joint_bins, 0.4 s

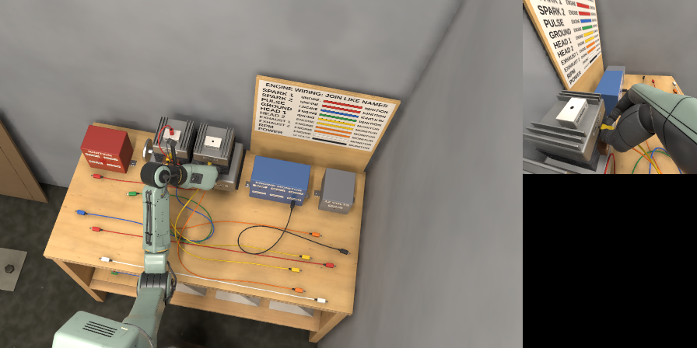R joints -18 32 96 -41 -99 102, 753 71 195, 60 10 -79, 6 -99 -9, 1, tips 21 43 148, 22 70 149, 8 54 75, -14 52 67. Torso joints 588. Base. Camera 36 -247 1746, 43 8 -90, 30 -95 6

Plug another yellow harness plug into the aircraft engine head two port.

128 127 128 128 132 131 0 129 140 121 131 117 121 128 128 128 128 128 128 128 128 128 128
